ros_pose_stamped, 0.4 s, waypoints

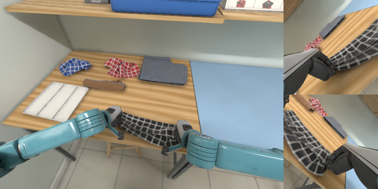R 393 -106 810, 2 0 -100, 100 0 2, 0, tips 13 46 121, 21 52 123, 4 54 123. L 420 163 811, 2 0 -100, -100 5 -2, 0, tips 16 -42 122, 20 -57 124, 4 -56 124. Base. Head 9 49. Camera 156 12 1332, 65 10 -75, 15 -99 0
right_pose: {position: {x: 0.3932, y: -0.1061, z: 0.8098}, orientation: {x: 0.709, y: 0.705, z: 0.006, w: 0.009}}
right_gripper: {position: 0.0000}
right_thumb: {thumb_x: 0.0132, thumb_y: 0.0457, thumb_z: 0.1209}
right_index: {index_x: 0.0213, index_y: 0.0516, index_z: 0.1235}
right_middle: {middle_x: 0.0040, middle_y: 0.0536, middle_z: 0.1229}
left_pose: {position: {x: 0.4200, y: 0.1632, z: 0.8111}, orientation: {x: -0.689, y: 0.724, z: -0.007, w: 0.010}}
left_gripper: {position: 0.0000}
left_thumb: {thumb_x: 0.0160, thumb_y: -0.0419, thumb_z: 0.1221}
left_index: {index_x: 0.0204, index_y: -0.0569, index_z: 0.1243}
left_middle: {middle_x: 0.0041, middle_y: -0.0559, middle_z: 0.1242}
base: {forward: 0.0000, left: 0.0000, turn_left: 0.000}
head: {pan: 0.151, tilt: 0.851}

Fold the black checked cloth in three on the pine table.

right_pose: {position: {x: 0.4059, y: -0.1063, z: 0.8379}, orientation: {x: 0.709, y: 0.705, z: 0.013, w: 0.015}}
right_thumb: {thumb_x: 0.0153, thumb_y: 0.0422, thumb_z: 0.1243}
right_index: {index_x: 0.0214, index_y: 0.0515, index_z: 0.1255}
right_middle: {middle_x: 0.0040, middle_y: 0.0526, middle_z: 0.1249}
left_pose: {position: {x: 0.4295, y: 0.1629, z: 0.8388}, orientation: {x: -0.690, y: 0.723, z: -0.013, w: 0.018}}
left_gripper: {position: 0.0002}
left_thumb: {thumb_x: 0.0172, thumb_y: -0.0541, thumb_z: 0.1169}
left_index: {index_x: 0.0200, index_y: -0.0477, index_z: 0.1208}
left_middle: {middle_x: 0.0044, middle_y: -0.0518, middle_z: 0.1223}
base: {forward: -0.0001, left: -0.0001, turn_left: 0.000}
